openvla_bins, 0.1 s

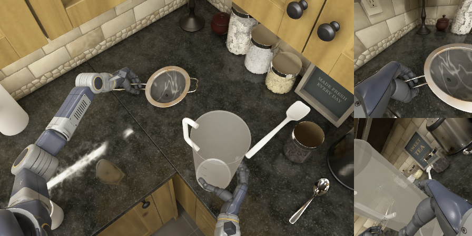R 130 152 936, -47 -74 49, 88 -43 20, 96, tips 15 -20 118, 21 110 122, 4 110 123, -12 108 121, -28 103 103. L -152 -112 1198, 51 47 72, -6 85 -52, 7, tips 15 -34 124, 23 -59 125, 6 -53 125, -10 -40 64, -21 -39 58. Camera 1913, -4 -49 -87

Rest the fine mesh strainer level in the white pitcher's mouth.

128 128 128 128 128 128 255 128 128 128 128 128 128 128 128 128 128 128 128 128 128 128 128 128 127 128 129 127 11 128 128 128 128 129 128 128 128 128 128 128 128 128 128 128
